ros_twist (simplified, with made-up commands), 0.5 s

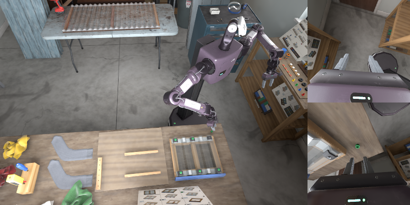R 360 -211 78, 39 23 -89, -50 87 0, 29. L 355 387 204, 35 -12 -93, -34 -94 -1, 62. Base. Camera 636 -1026 1404, -47 34 -82, 57 82 2

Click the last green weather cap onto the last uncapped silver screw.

right_twist: {linear: {x: -0.004, y: -0.004, z: -0.001}, angular: {x: 0.33, y: -0.59, z: 0.00}}
right_gripper: {position: 0.029}
left_twist: {linear: {x: 0.000, y: 0.000, z: 0.000}, angular: {x: 0.00, y: 0.00, z: 0.00}}
left_gripper: {position: 0.062}
cmd_vel: {linear: {x: 0.000, y: 0.000}, angular: {z: 0.000}}
